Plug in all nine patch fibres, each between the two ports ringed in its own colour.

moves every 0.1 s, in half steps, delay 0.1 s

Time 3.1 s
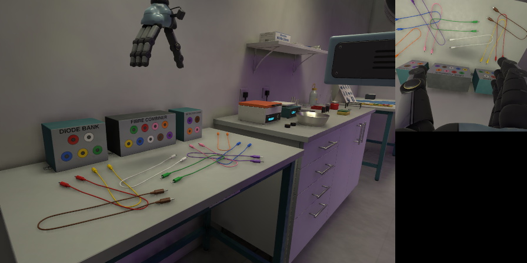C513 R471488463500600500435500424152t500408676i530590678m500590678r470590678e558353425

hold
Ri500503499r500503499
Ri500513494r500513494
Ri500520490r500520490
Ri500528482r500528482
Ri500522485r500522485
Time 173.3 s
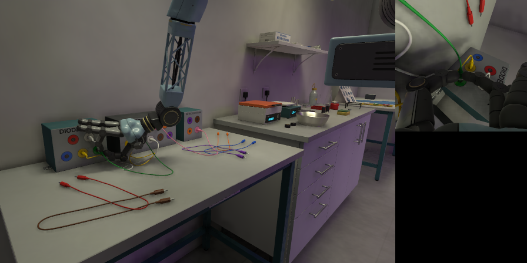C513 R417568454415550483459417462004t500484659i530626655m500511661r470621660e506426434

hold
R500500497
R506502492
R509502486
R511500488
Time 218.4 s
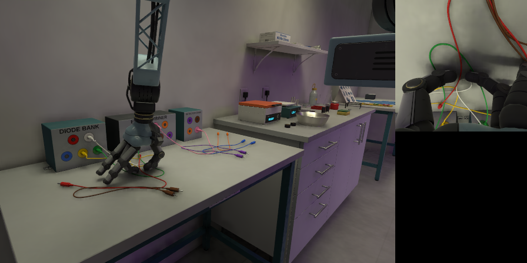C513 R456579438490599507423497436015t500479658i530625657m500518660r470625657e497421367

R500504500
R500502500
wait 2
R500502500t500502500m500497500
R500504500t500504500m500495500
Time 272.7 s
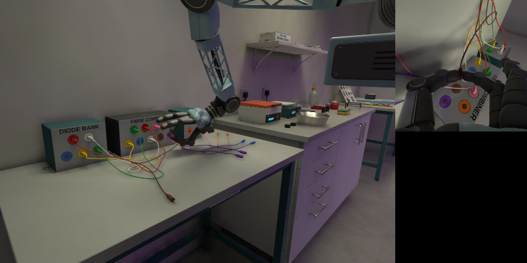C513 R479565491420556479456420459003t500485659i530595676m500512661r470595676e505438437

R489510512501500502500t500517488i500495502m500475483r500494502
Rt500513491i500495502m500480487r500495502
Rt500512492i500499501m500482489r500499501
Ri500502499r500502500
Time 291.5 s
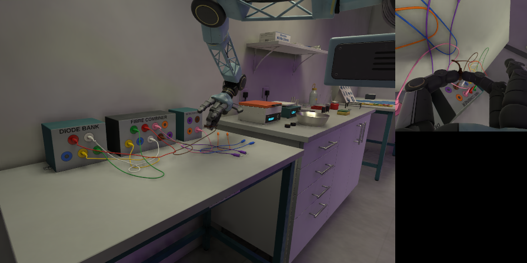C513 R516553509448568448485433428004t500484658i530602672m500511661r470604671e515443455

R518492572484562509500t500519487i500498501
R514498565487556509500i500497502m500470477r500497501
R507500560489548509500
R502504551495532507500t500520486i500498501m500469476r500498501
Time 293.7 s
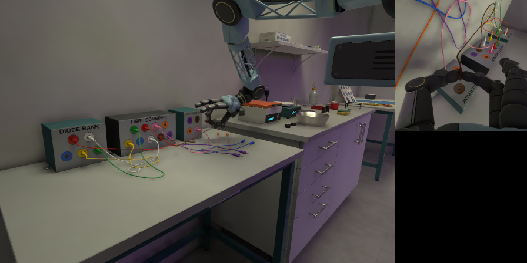C513 R517554534420555478457420457004t500484658i530594677m500511661r470594676e532438474

hold
hold
Ri500515492r500515492
Ri500520488r500520488
Ri500520488r500520488
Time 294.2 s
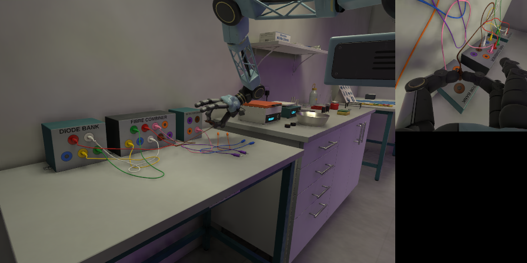C513 R517554535420555478457420457004t500484658i530594676m500511661r470594676e532438474

Ri500519487r500518487
Ri500513490r500512491
Ri500510492r500510493
Rr500506495
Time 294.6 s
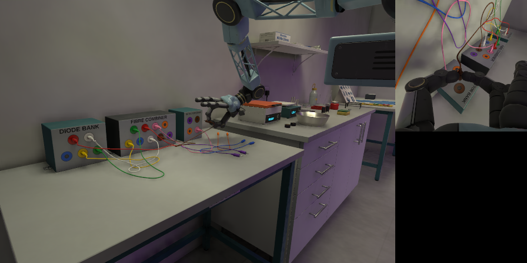C513 R517554535420555478457420457004t500484658i530620661m500511661r470618662e532438474

Ri500505496r500504497
hold
hold
hold
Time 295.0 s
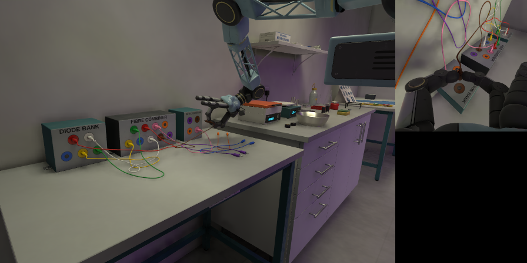C513 R517554535420555478457420457004t500484658i530625656m500511661r470626655e532438474

R498500501
R492500507499502498500
R483498515497502497500
R477498523
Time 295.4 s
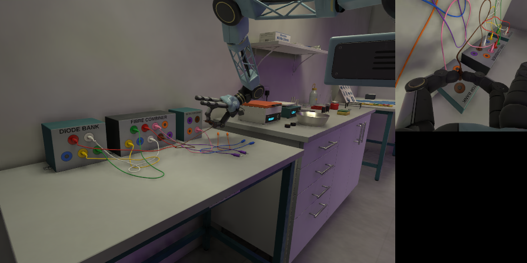C513 R516554535420556478456420458004t500484658i530625656m500511661r470626655e532438474

R474498525497500500500
R479500524497500500500
R482500519e499508498
R485498513e496510498
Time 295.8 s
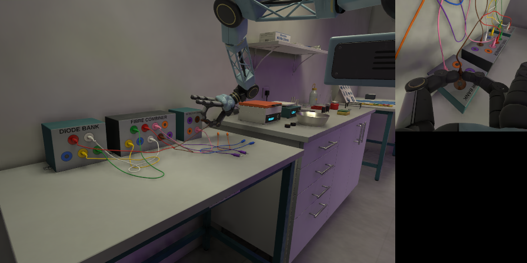C513 R512554541421556476456420460004t500484658i530625656m500511661r470626655e533439475

R488498511
R489498512
R492502509
R494500505
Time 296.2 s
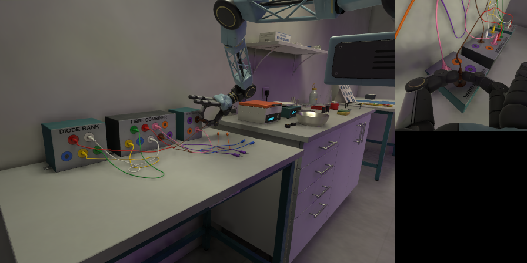C513 R509554543421556476455420460004t500484658i530625656m500511661r470626655e533441475

hold
hold
hold
hold
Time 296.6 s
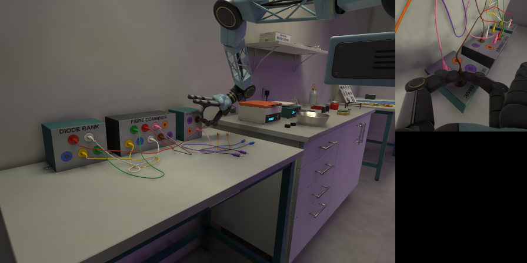C513 R509554543420556477456420460004t500484658i530625656m500511661r470626655e533441476

hold
hold
hold
R500500500500502500500t500502499i500499501m500492495r500498501
Rt500505498i500498502r500497503
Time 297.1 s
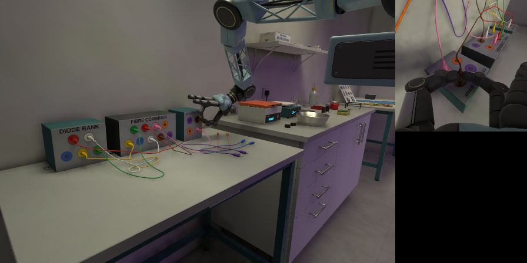C513 R509554543420556477455420460004t500484658i530625656m500511661r470626655e533441475

Rt500509495i500494505m500486492r500494505
R500500500t500513493i500491508m500482489r500493506
R498500501i500491507r500493506
R495500504i500492506r500492506
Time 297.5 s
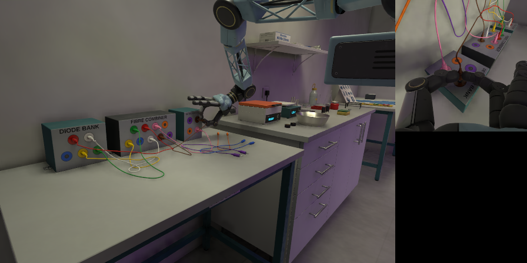C513 R509554543420556477455420460004t500484659i530619662m500511661r470620661e533441475

R492500507t500513492i500492506m500480487r500492506
R489500509t500515491i500492505m500477484r500492506
Rt500517489i500492505m500474481r500492505
Rt500519487i500493504m500471478r500492505
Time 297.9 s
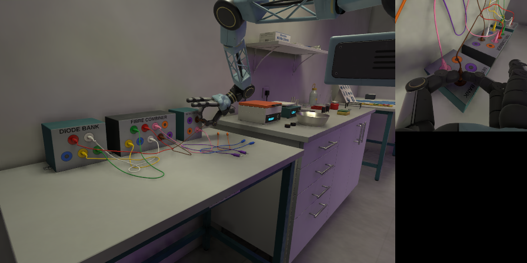C513 R508554544420556477455420460004t500484659i530609669m500511661r470611668e533441476

Rt500521485i500493504m500468475r500493504
Rt500523484i500493504m500465472r500493504
Ri500509494r500509494
Ri500520487r500519486
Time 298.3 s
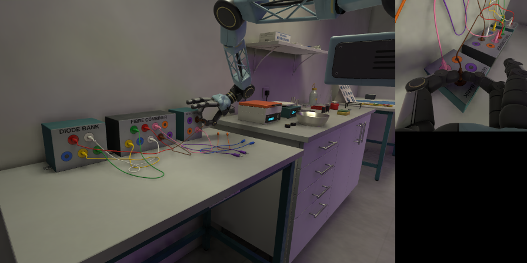C513 R508554544420556477455420460004t500484659i530602673m500511661r470604672e533441476

hold
Ri500517487r500515488
hold
hold
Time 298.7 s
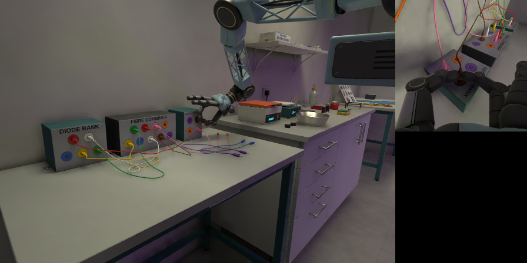C513 R508554544420556477455420460004t500484659i530623659m500511662r470623658e533441476

hold
Rr500501499
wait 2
R496500501501502502500t500512493m500480488
R497502500503504503500t500500501m500499500
R500502500503504503500t500499500m500501500
